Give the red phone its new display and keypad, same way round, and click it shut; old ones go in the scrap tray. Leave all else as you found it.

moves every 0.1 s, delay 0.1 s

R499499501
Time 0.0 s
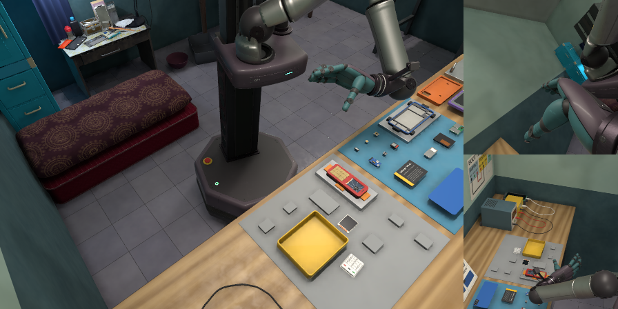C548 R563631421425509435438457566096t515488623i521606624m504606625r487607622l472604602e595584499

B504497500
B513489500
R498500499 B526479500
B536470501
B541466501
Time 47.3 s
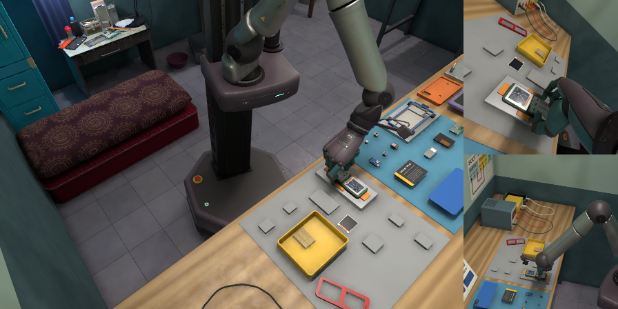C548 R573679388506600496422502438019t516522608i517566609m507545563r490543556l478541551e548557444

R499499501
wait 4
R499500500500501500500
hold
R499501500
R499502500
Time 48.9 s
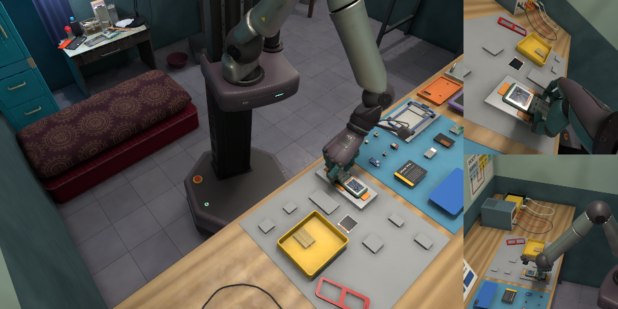C548 R573680388506600496421502439019t517522608i517567609m507545563r490543556l478541551e549558443

R499500501
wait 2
Rt499510495i503486494
Rt499504498i501495498
Rt500499500i500501500
R499500500t499496500i499503500
Rt498494501i499505500
Rt499494499i499510499m500499505r500499502l500500503
Rt500499499i499507499m500500506r500498506l500499503
Ri500503499m500500506r500499504l501498506
Rt501502499m500500505l501498504
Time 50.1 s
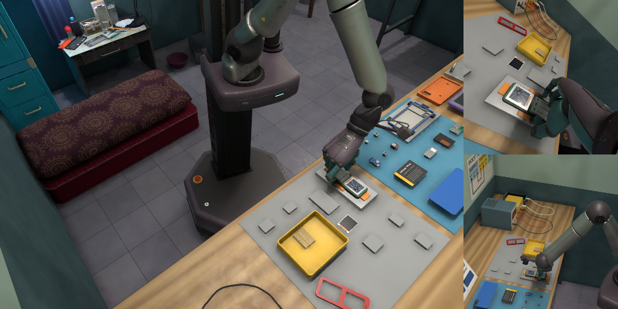C548 R573680388506600496421502439029t516517607i516576608m507545568r490541560l478541554e549558443

Rm500499504r500500502l500500503
Rm500499504l500500502
Rr500500502
Rr500500502
Rr500500502l500500501
Rr500500502
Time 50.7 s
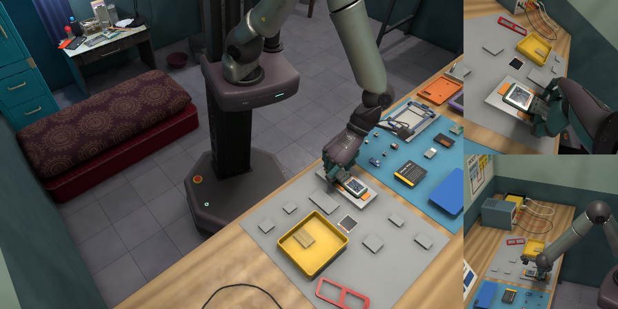C548 R573680388506600496421502439026t516518606i516575607m507544574r490541564l478539559e549558443

R499498501t499497501i499503500
R499492501r500499501
R500486500499500499500r500499501
R503481496494500496500t500499500i500501500
R506480491489500493500
R513485483491500495500
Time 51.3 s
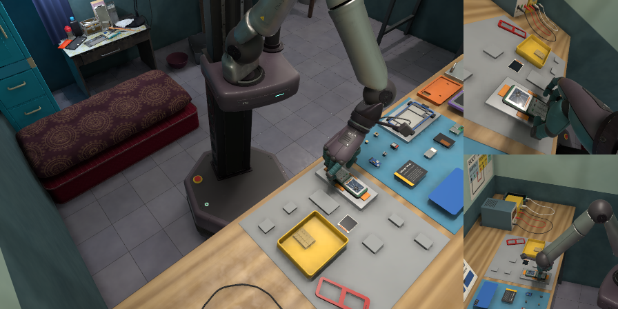C548 R573676387508599493421502439031t516515607i516578607m507544574r490540566l478539559e547555446

R518492478497499500500
R519502477505499506500
R517510480511499510500e520524475
R511515487511500509500
R506517493508500506500
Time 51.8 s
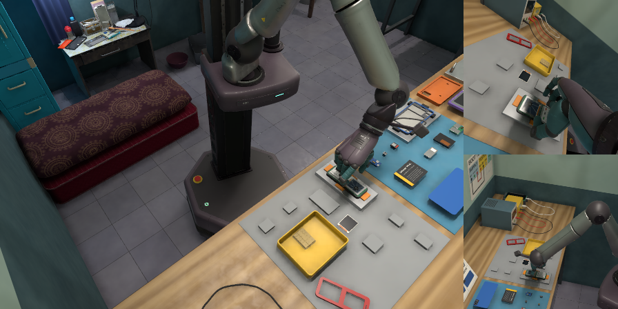C548 R580675380506600492422500438031t516515607i516578608m507544574r490540566l478539559e550559442

R502516497
R500513499
hold
hold
hold
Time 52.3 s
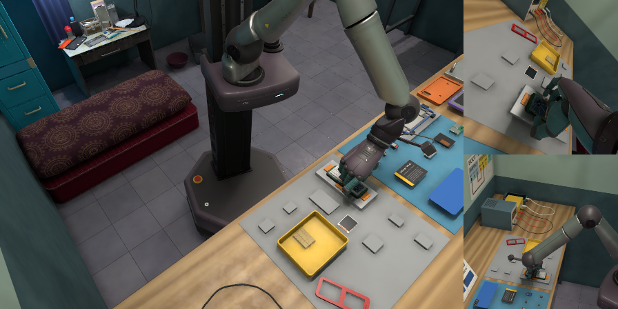C548 R581681378500600499422500438031t516515607i516578608m507544574r490540566l478539559e554565437

hold
Rt501504499i501495500
Rt501505499
Ri501495500
Rt500504500i500495500
Rt500503500i500495500
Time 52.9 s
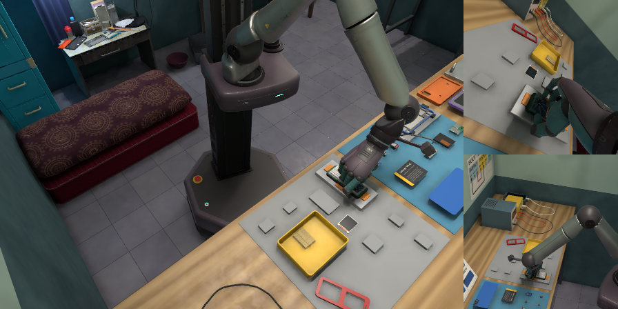C548 R581681378500600499422500438024t517520606i517574608m507544574r490540566l478539559e554565437

Ri500495500
Rt500500499i501497499
Rt500507498i501492497m500500498r500500498l501500499
R499500501t501513496i503487494m500500497r500500497l501500497
Rt501515495i503485493m500500497
Rt501517495i503483493m500500497r500500497
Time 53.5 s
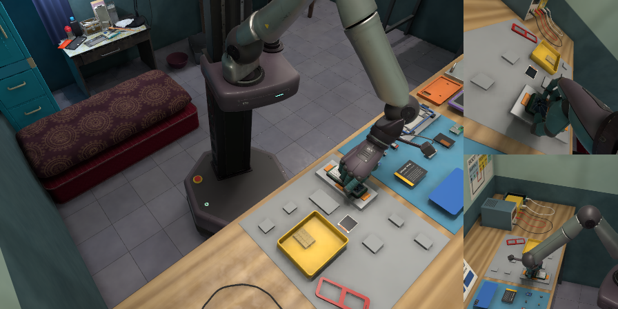C548 R581681378500600499422500438022t517521607i518571608m507544571r490540563l479539557e554565437

Rm500500497r500500497l500500498
Rm500500497l500500498
Rm500500497r500500497l500501498
hold
Rt501517494m500500497r500501497l500501498
hold
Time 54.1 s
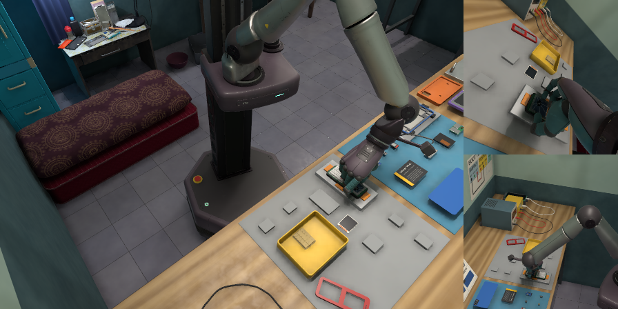C548 R581681378500600499421500438022t517521607i517571608m507544566r490540559l479541554e554565437

Rm500500497l500501498
R499498501m500501498r500501499l500501498
R499495501
R499490500
R499485498m500500499r499501499
R501481491497500498500
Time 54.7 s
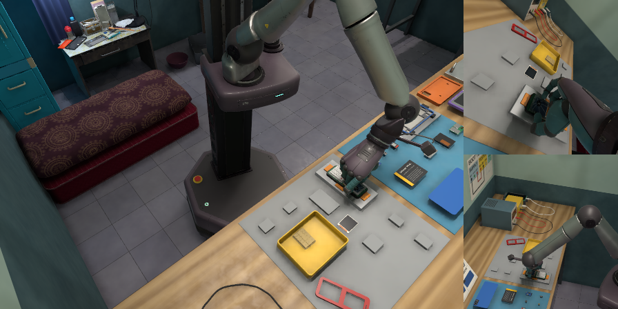C548 R581679378500600499422500438022t517521607i517571608m507545563r490541557l478542551e553564437

R502481483493500495500
R505483472488500492500
R508489462487500490500
R511499453493500495500e509515485
R512510450502500501500
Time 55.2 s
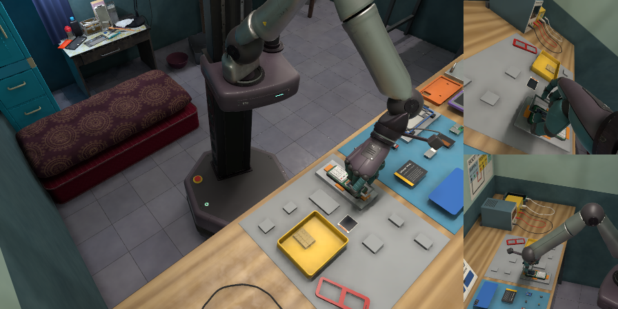C548 R584673369508599488422499438022t517521607i517571608m507545562r490542556l478542551e552563437

R510521458509500506500
R506528469511500508500
R503528483509500506500
R501525492
R500519497
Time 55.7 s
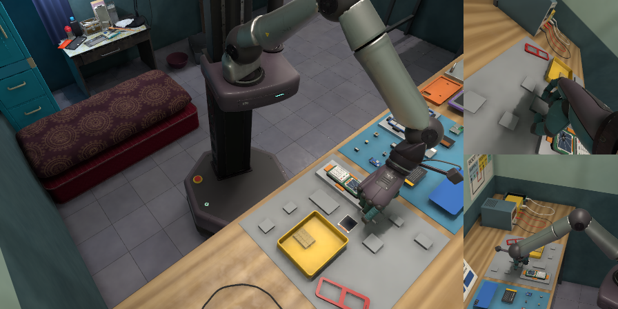C548 R587681355502600498422500438022t517521607i517571608m507545562r490542556l478542551e557575426

R500513499
R500508500
hold
R499501501
hold
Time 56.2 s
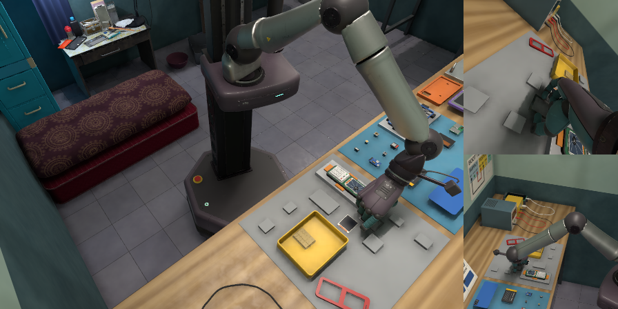C548 R587686355501600499421500438022t517521607i517571608m507545562r490542556l478542551e558579423

hold
Rt500509497i501491496
Rt499500500i500499500
Rt500498500i500502500
Rt499495500i499504500
Rt499493501i499508500m500499503r500499502l500499501
Rt500497500i499508500m500499507r501497503l501497503
Rt499499499i499506499m500499509r500499506l500499504
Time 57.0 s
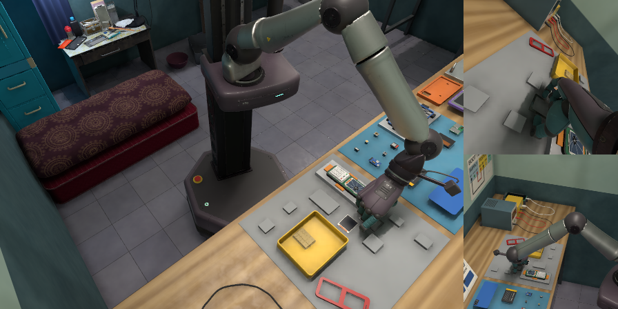C548 R587687355501600499421500438030t516515608i516577608m507544565r490541558l478540552e559579423

Rt499501499i499503499l500499503
Rt500501500i500498499m500500505r500500506l501500506
Rt501505500i501493499m500500501r500500502l501499503
Rt501500500i500498500m500500502r500500502l501500504
Rr500500502
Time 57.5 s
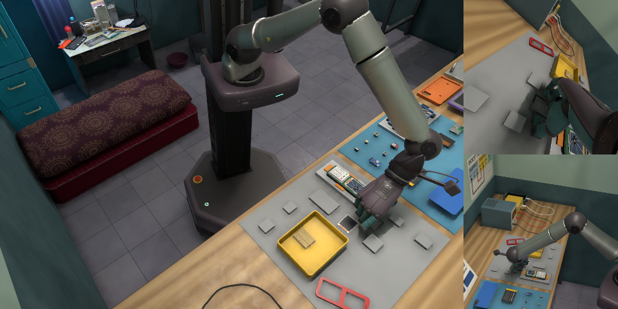C548 R587687355501600499421500438026t516519607i516575607m507543573r490540564l479539558e559579423

Rt500498500
hold
hold
R499492500
R498485501
R497475505496500497500
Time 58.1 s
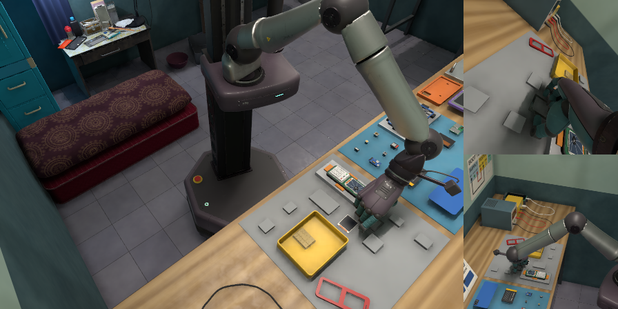C548 R587686355501600499421500438029t516517607i516577607m507543574r490540566l479539560e558579423

R496469512492500495500e491471524
R493467524488500492500e489461536
R489470537487500491500e488459543
R486480546495500496500e487466536
R486491550504500502500
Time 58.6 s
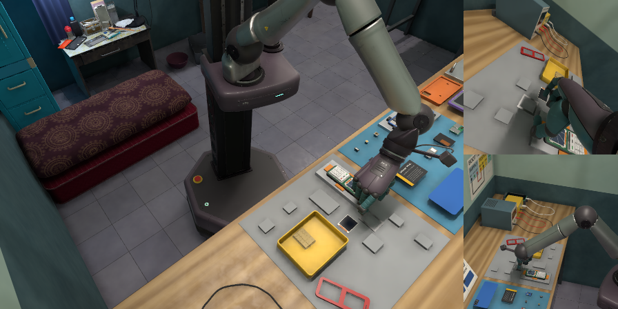C548 R585675362509599487422499438029t516517607i516577607m507543574r490540566l479539560e555567433

R488502545511500507500
R490511538512500509500
R493516526509500507500
R495518516
R497516508503500502500
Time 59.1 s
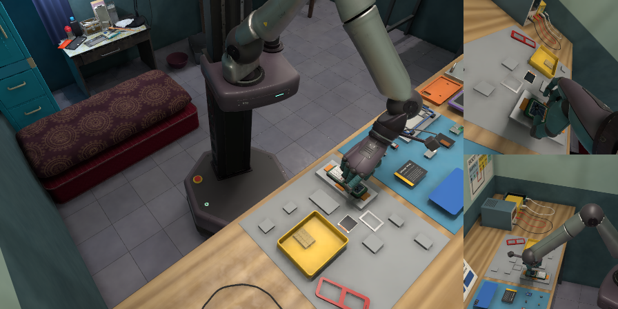C548 R581678378501600498422500438029t516517607i516577607m507543574r490540566l479539560e553563438

R498512503
R499508501
hold
hold
hold
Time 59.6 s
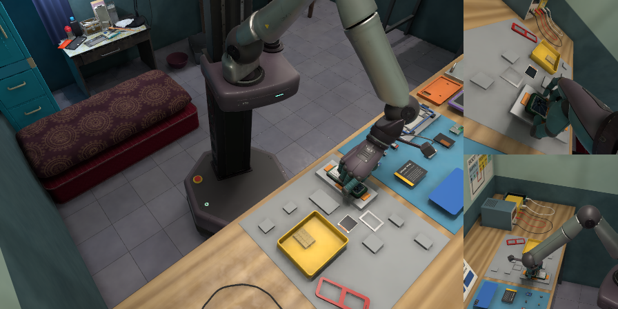C548 R581681378500600500422500438029t516517607i516577607m507543574r490540566l479539560e554565437

hold
Rt501506499i501495500
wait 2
Ri500495500
hold
Rt499499500i500496500
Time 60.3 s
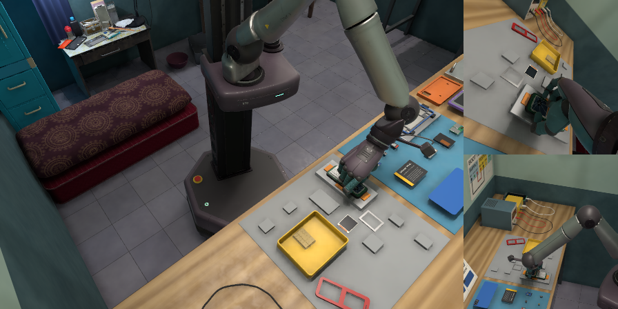C548 R581681378500600500422500438020t517522606i517572607m507543574r490540566l479539560e554565437

Rt499496500i500496500
Ri500496500
Rt500501500i500499500
Rt501508499i501495498m500500498r500500498l500500498
Rt501513497i502490495m500500497r500500497l500500497
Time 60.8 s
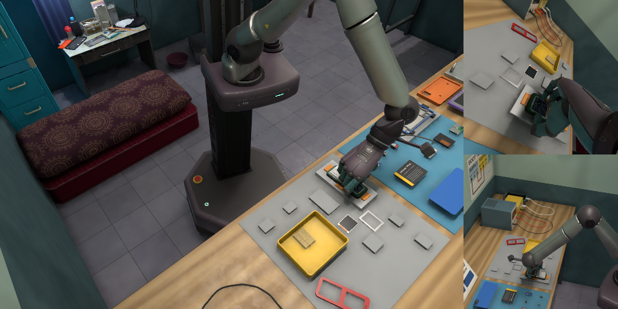C548 R581681378500600500422500438020t516521606i517567608m507543574r490540566l479539560e554565437

Rt502515495i503486493m500500497r500500497
Rt501515495m500500497r500500497l501500497
Rt501516495i502484493m500500497r500500497
Rm500500497r500500497l501501498
Ri503484492m500500497r500500497l500500498
